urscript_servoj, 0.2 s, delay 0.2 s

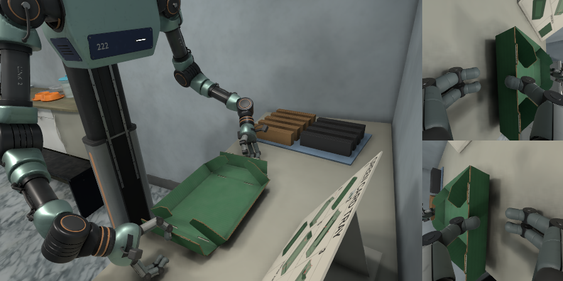R joints -1 21 71 80 -66 59, 463 -232 39, 33 73 -60, 16 -67 -72, 35, tips 0 -27 129, 12 26 131, -12 25 130. L joints -16 24 86 83 -51 68, 417 237 40, 47 -65 -60, -3 -69 72, 34, tips 0 26 130, 12 -26 131, -12 -25 130. Torso joints 875. Base. Camera 876 -508 547, -59 68 -43, 78 62 -9
servoj([-0.0104, 0.3729, 1.2376, 1.3914, -1.1450, 1.0366]) # right
rq_move(184) # right
set_thumb([0.000, -0.027, 0.129]) # right
set_index([0.012, 0.026, 0.131]) # right
set_middle([-0.012, 0.025, 0.130]) # right
servoj([-0.2805, 0.4137, 1.4964, 1.4431, -0.8882, 1.1815]) # left
rq_move(185) # left
set_thumb([0.000, 0.026, 0.130]) # left
set_index([0.012, -0.026, 0.131]) # left
set_middle([-0.012, -0.025, 0.130]) # left
set_torso([0.875])
set_base([0.000, 0.000, 0.0000])

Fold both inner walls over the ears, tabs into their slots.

servoj([-0.0042, 0.3278, 1.2164, 1.4461, -1.1792, 1.0512]) # right
servoj([-0.2579, 0.3566, 1.4633, 1.5110, -0.9271, 1.1511]) # left
rq_move(184) # left
